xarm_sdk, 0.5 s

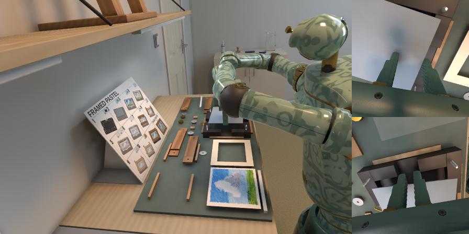R 431 -357 76, 3 2 -100, -100 1 -3, 13. L 440 -186 77, 0 -13 -99, 0 99 -13, 39. Base. Camera 417 807 531, 21 -89 -40, -98 -19 -10
right.set_servo_cartesian([430.6, -357.3, 76.2, -178.3, 1.4, -90.5])
right.set_gripper_position(97)
left.set_servo_cartesian([439.9, -185.7, 76.8, -172.4, -0.3, -179.7])
left.set_gripper_position(299)
base.move(0.0, 0.0, 0.0)

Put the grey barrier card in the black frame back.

right.set_servo_cartesian([434.4, -355.4, 54.7, -179.4, 1.5, -86.4])
right.set_gripper_position(95)
left.set_servo_cartesian([433.6, -194.0, 52.9, -170.4, -1.1, -176.1])
left.set_gripper_position(270)
